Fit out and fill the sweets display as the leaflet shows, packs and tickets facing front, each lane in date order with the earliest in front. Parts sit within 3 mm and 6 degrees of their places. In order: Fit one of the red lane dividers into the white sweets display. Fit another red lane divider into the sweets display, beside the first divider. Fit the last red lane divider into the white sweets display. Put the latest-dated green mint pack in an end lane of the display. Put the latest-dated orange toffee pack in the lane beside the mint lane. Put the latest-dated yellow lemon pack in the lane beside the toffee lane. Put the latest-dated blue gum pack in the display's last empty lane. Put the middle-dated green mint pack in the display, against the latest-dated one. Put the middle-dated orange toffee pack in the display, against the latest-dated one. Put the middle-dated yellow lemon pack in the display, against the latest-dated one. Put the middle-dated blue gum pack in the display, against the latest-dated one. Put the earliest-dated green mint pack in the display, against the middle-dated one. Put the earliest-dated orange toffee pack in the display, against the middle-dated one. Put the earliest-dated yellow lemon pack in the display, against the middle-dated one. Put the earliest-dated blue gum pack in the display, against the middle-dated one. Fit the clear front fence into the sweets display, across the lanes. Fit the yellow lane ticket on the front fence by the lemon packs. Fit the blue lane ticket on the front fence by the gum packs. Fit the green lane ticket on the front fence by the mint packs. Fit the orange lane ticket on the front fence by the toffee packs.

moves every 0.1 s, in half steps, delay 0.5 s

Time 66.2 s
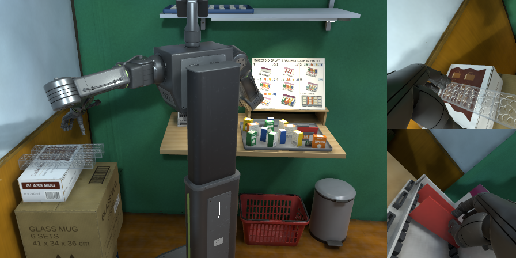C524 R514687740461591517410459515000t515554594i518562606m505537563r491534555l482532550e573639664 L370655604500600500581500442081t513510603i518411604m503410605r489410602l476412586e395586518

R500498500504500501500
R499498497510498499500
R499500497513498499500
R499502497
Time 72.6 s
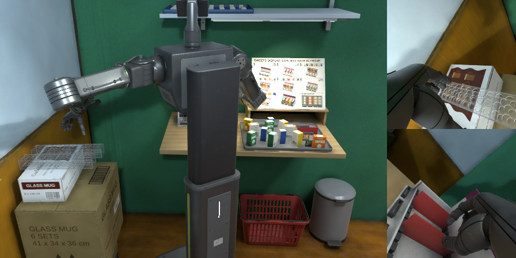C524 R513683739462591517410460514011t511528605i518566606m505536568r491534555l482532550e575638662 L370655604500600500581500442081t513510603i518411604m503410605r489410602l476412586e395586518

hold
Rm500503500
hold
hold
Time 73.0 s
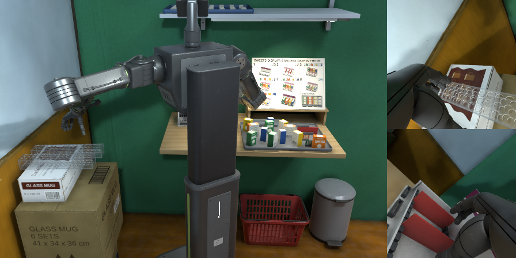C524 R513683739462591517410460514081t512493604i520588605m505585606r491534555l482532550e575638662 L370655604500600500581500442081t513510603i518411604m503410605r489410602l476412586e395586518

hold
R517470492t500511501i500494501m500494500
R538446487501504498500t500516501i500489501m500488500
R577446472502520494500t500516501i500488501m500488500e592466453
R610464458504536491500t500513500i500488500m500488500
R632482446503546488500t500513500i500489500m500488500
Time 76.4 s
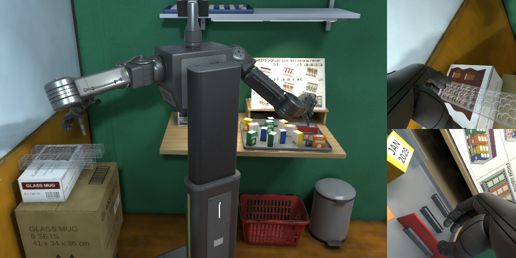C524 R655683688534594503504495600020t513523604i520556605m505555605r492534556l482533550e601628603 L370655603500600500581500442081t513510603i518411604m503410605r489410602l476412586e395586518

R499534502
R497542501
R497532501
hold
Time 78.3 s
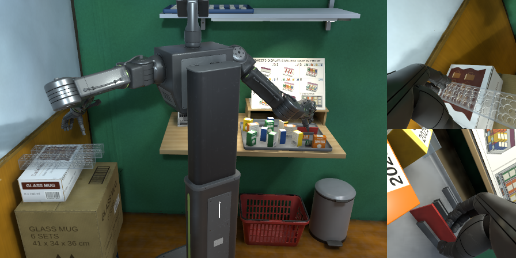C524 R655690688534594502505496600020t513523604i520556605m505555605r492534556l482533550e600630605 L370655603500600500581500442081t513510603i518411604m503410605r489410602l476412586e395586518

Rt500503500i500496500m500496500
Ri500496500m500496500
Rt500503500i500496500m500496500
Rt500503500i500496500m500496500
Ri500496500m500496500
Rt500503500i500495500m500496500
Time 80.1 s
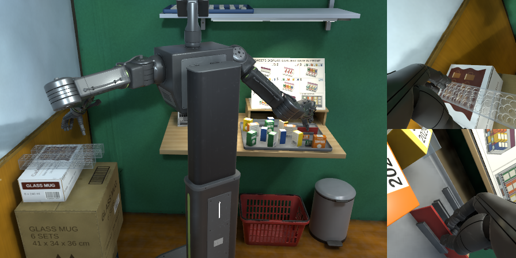C524 R655690688534594502505496600000t513532604i520543605m505543605r492534553l482533548e600630606 L370655603500600500581500442081t513510603i518411604m503410605r489410602l476412586e395586518

Rr500500498l500500498
hold
Rr500501498l500501498
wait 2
R499488497
R499472497r500501499
R498444499
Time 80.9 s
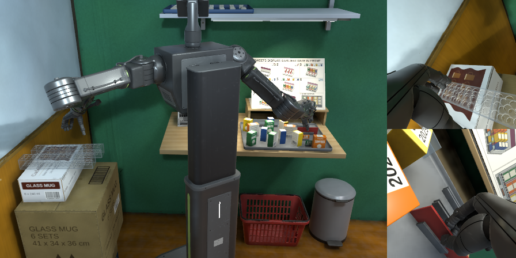C524 R655690688534594502505496600000t513532604i520544605m505543605r492534548l482534543e600630606 L370655603500600500581500442081t513510603i518411604m503410605r489410602l476412586e395586518

R500416500
R490392501500498500500e513470473
R470378502e502484472
R437390501500486500500e492494466
R397422499500466500500e474514463
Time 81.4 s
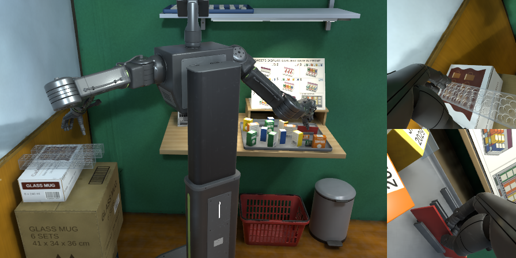C524 R655687688534594502505496600000t513532604i520543605m505543605r492535548l482535543e600629604 L370655603500600500581500442081t513510603i518411604m503410605r489410602l476412586e395586518

R366458499498450499500e466520461
R349482500500444500500e466518461
R343494501500444500500e472510462
R340498502499444502500
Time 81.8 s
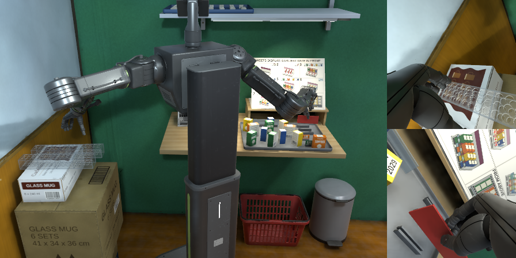C524 R651669688534594503502496600000t513532604i520543605m505543605r492535547l482535543e601626599 L370655603500600500581500442081t513510603i518411604m503410605r489410602l476412586e395586518

R338502505499444502500
R339502510501444503500
R341502519501444503500
R341502529501444503500
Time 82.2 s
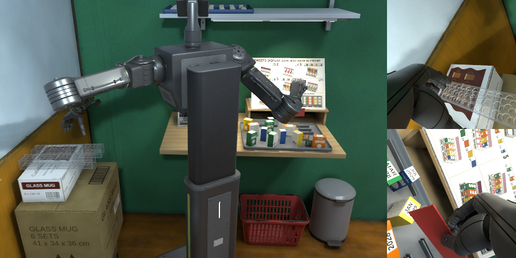C524 R631663688534593511478496598000t512532604i520543605m505543605r492535547l482535543e597628594 L370655603500600500581500442081t513510603i518411604m503410605r489410602l476412586e395586518

R343500537501444503500
R346500547501444503500
R350500556501444503500
R353500565501442503500e521518613
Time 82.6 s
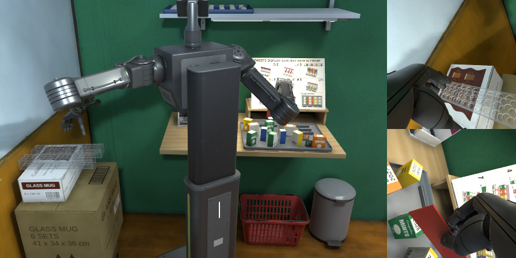C524 R602663690529593522447497585000t512532604i520543605m505543605r492535547l482535543e594628590 L370655603500600500581500442081t513510603i518411604m503410605r489410602l476412586e395586518

R357500573502444501500e527506633
R363500582502444501500
R367500587502444501500
R371500592502446501500
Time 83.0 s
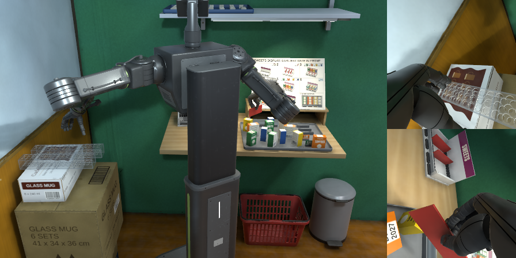C524 R577663698521593529423497564000t512532604i520543605m505543605r492535547l482535543e597630599 L370655603500600500581500442081t513510603i518411604m503410605r489410602l476412586e395586518

R375504594502442501500
R379510595502434501500e456488667
R391528591502438501500e433502648
R406556586502456501500
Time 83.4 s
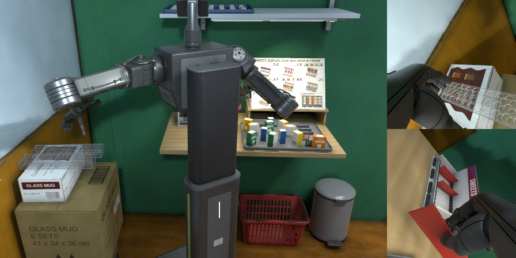C524 R554664711510593534407496537000t512532604i520543605m505543605r492535547l482535543e601631622 L370655603500600500581500442081t513510603i518411604m503410605r489410602l476412586e395586518

R427580574
R450592553
R472578532
R487550516
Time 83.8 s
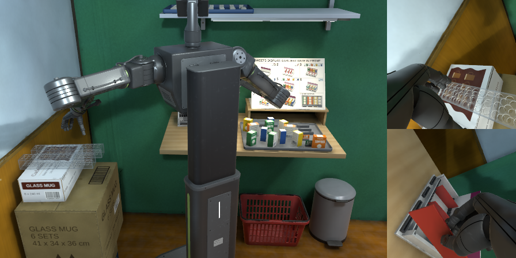C524 R533666726498593535400497504000t512532604i520543605m505543605r492535547l482535543e596630649 L370655604500600500581500442081t513510603i518411604m503410605r489410602l476412586e395586518

hold
hold
R500500500502500501500
hold
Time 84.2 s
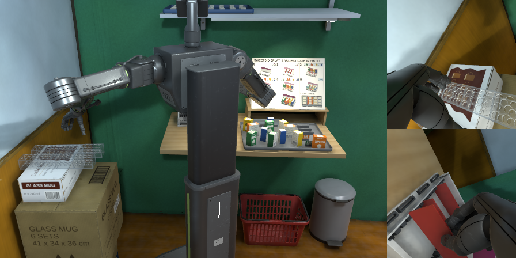C524 R524679736495593535400496494000t512532604i520543605m505543605r492535547l482535543e583635660 L370655604500600500581500442081t513510603i518411604m503410605r489410602l476412586e395586518

hold
R499502504503496507500
R499504512504494512500
R499506512505494511500
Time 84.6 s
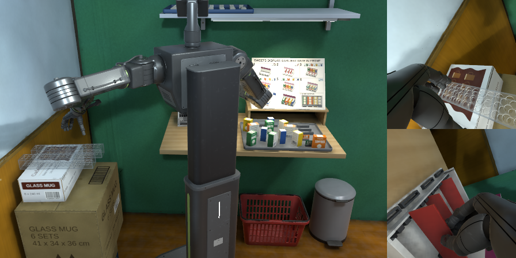C524 R523682737494593536400496494000t512532604i520543605m505543605r492535547l482535543e582636660 L370655603500600500581500442081t513510603i518411604m503410605r489410602l476412586e395586518

R500506507
R501504503
hold
Rm500494497r499501499l500501500
hold
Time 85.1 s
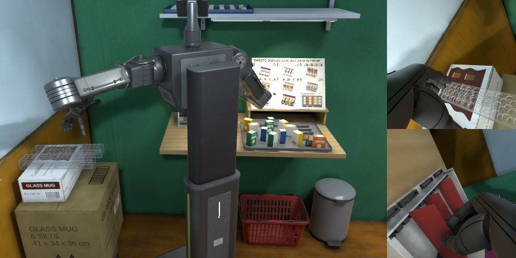C524 R523683739490592537401492492000t512532604i520543605m505543605r492535547l482535543e580637660 L370655603500600500581500442081t513510603i518411604m503410605r489410602l476412586e395586518

hold
hold
hold
R502498497
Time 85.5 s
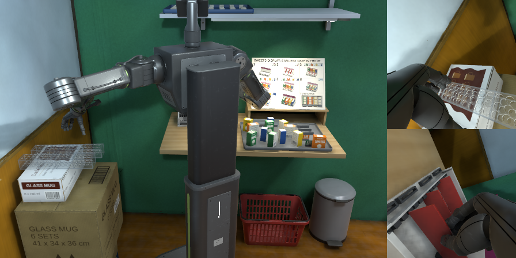C524 R522683739488592538401491491000t512532604i520543605m505543605r491536547l482535543e580637660 L370655604500600500581500442081t513510603i518411604m503410605r489410602l476412586e395586518

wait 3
R503500499501500503500
R503502499
hold
R501504498500502500500
R501504498
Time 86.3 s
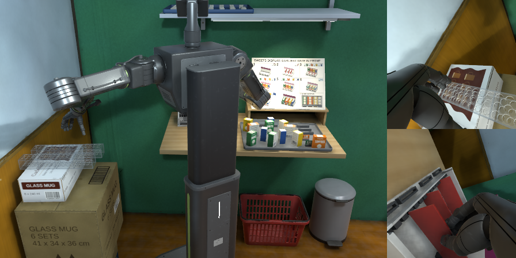C524 R523683739488592538401491491000t513532604i520543605m505543605r491536547l482536543e580637660 L370655604500600500581500442081t513510603i518411604m503410605r489410602l476412586e395586518

R501504498
R501504498498500499500
R501504498497498501500
R501504498496498499500i499495498m499494496
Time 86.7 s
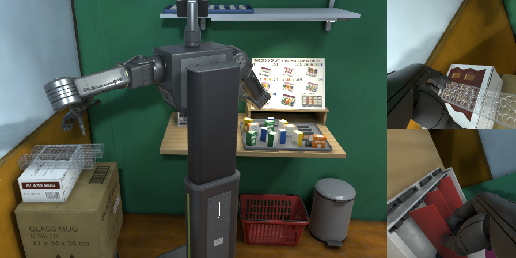C524 R523684739487592538401490491000t513532604i520543605m505543605r491536547l482536543e580637660 L370655604500600500581500442081t513510603i518411604m503410605r489410602l476412586e395586518

R500504500494500501500
hold
hold
hold
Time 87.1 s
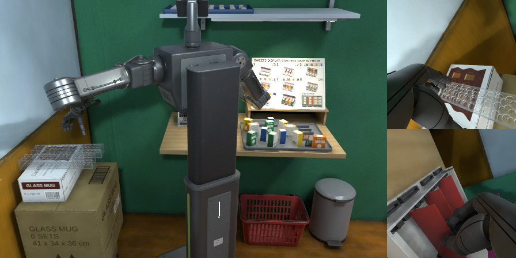C524 R523685739488592537401490491000t512532604i520543605m505543605r491536547l482536543e579637660 L370655604500600500581500442081t513510603i518411604m503410605r489410602l476412586e395586518

hold
R502510497507500500500
R502518497512502501500
R503518495511502502500
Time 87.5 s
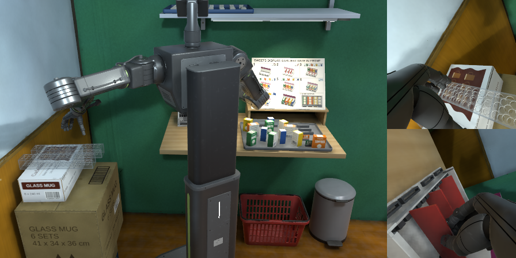C524 R523685739487593535401490492000t512532604i520543605m505543605r491536547l482536543e579637661 L370655604500600500581500442081t513510603i518411604m503410605r489410602l476412586e395586518

R502512497
hold
hold
hold
R503498495509500501500t504511496i498494498
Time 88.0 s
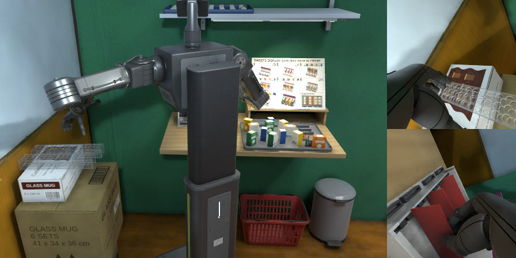C524 R523687739487591538401490492000t512532603i520543605m505543605r491536547l482536543e579638659 L370655604500600500581500442081t513510603i518411604m503410605r489410602l476412586e395586518

R504490491517500504500
R503482488526500505500
R503476488527500506500
R502480489
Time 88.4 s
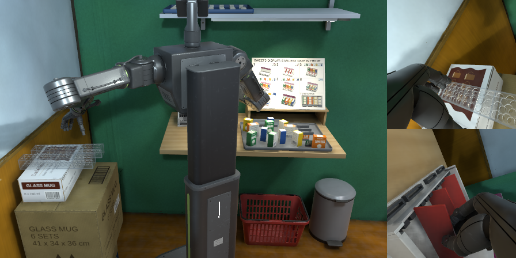C524 R523687739487591540401489492000t511533603i520543605m505544605r491536547l482536543e579639659 L370655603500600500581500442081t513510603i518411604m503410605r489410602l476412586e395586518

R502488494
R501494498503500502500
hold
R501500498502500501500
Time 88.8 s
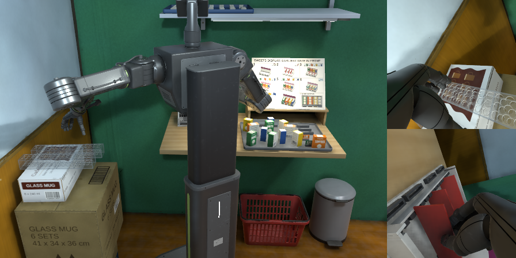C524 R523685738485586548401488491000t512532603i520543606m505544605r491536547l482536543e581639655 L370655604500600500581500442081t513510603i518411604m503410605r489410602l476412586e395586518

hold
hold
R501498498
R501498503497498498500
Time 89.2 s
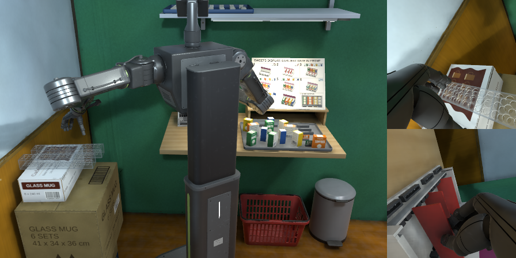C524 R523683738484583554401487490000t513532603i520543606m505544605r491536547l482536543e582640652 L370655604500600500581500442081t513510603i518411604m503410605r489410602l476412586e395586518

R500498507491496496500
R501498510489494495500
R500500507
R501504506
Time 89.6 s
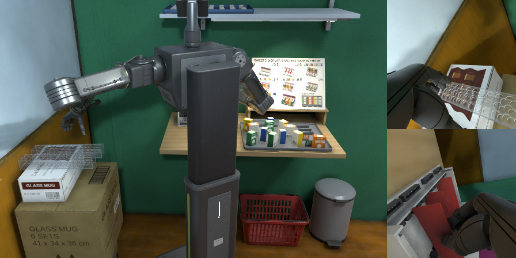C524 R523683738484582554401487490000t513532603i520543606m505544605r491536547l482536543e582640652 L370655604500600500581500442081t513510603i518411604m503410605r489410602l476412586e395586518

R502504501
R502504501
R500504500500502500500i498492497m500494498
R501504498
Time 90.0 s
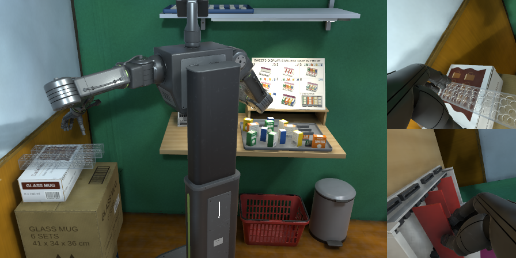C524 R523684739484585550401489488000t513532603i520544606m505544605r491536547l482536543e581639655 L370655604500600500581500442081t513510603i518411604m503410605r489410602l476412586e395586518

R501504498
R502504497
R501504498500498500500
R501502498497498501500
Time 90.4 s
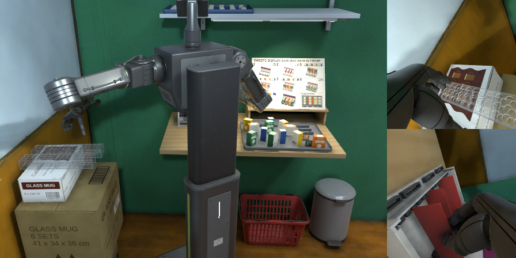C524 R523685739484586549401489488000t513532603i520543606m505544605r491536547l482536543e581639656 L370655603500600500581500442081t513510603i518411604m503410605r489410602l476412586e395586518

R501504498496498499500
R501504498496500499500
hold
hold
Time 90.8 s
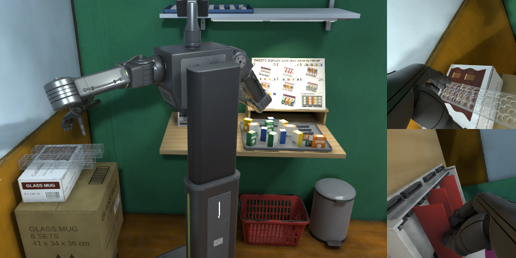C524 R523685739485586549401489489000t513532604i520543606m505543605r491536547l482536543e581639656 L370655604500600500581500442081t513510603i518411604m503410605r489410602l476412586e395586518

hold
R502514497502500501500
R502522497506498502500
R503524495
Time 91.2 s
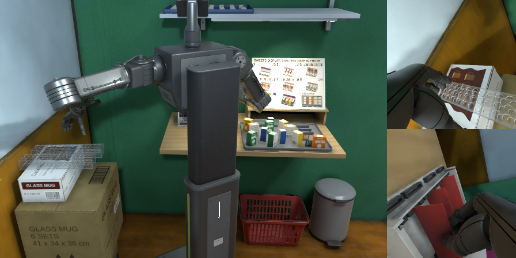C524 R523685739485587547401489488000t512532604i520543606m505543605r491536547l482536543e580639656 L370655603500600500581500442081t513510603i518411604m503410605r489410602l476412586e395586518

hold
hold
hold
Rt506511496m500495497
hold
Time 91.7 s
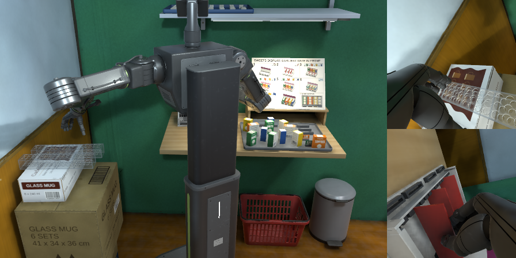C524 R523686739484586549401488488000t511532603i520543606m505543605r491536547l482536543e580640656 L370655603500600500581500442081t513510603i518411604m503410605r489410602l476412586e395586518

R503506499500500500500
R501500498503500499500
R502492497504500501500
R501486496506500502500
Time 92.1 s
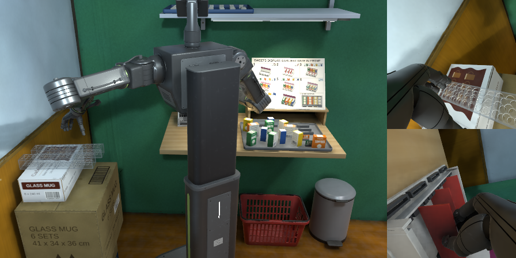C524 R523687739483585550401488487000t511532603i520543606m505543605r491536547l482536543e580640655 L370655603500600500581500442081t513510603i518411604m503410605r489410602l476412586e395586518

R502484494
hold
R502492497
R500496500502500501500
hold
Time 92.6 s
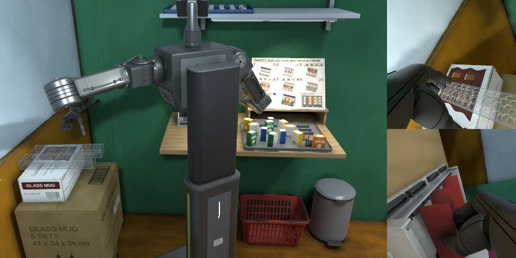C524 R523686739483584552401488487000t512532603i520543606m506543605r491536547l482536543e580640654 L370655604500600500581500442081t513510603i518411604m503410605r489410602l476412586e395586518

Rt505512496i497492496
hold
R501498498503502502500
R500500500505504503500
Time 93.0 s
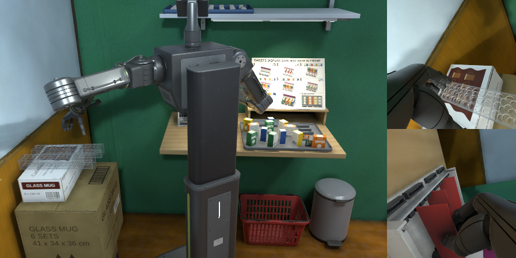C524 R523685738483583553402488487000t512532603i520543606m506543605r491536547l482536543e581640654 L370655603500600500581500442081t513510603i518411604m503410605r489410602l476412586e395586518

hold
R502504501
hold
hold
